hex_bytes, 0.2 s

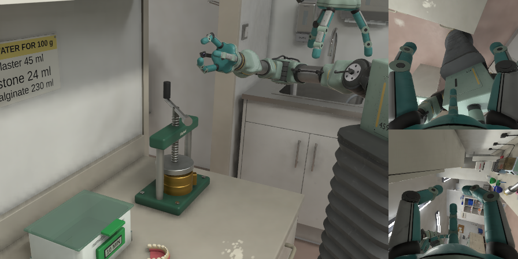R 46 210 1158, -55 -28 -79, 27 83 -49, 43, tips 0 -32 147, 25 14 147, -25 14 147. L 331 159 985, 0 100 0, -33 0 94, 142, tips 0 82 147, 71 -41 147, -71 -41 147. Camera 643, 1 36 93, 100 -4 0

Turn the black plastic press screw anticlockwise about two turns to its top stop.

9117A887A88C8CD731C588008318007DA7EA8008267EA800800800800800800800000800800800800800800800800800
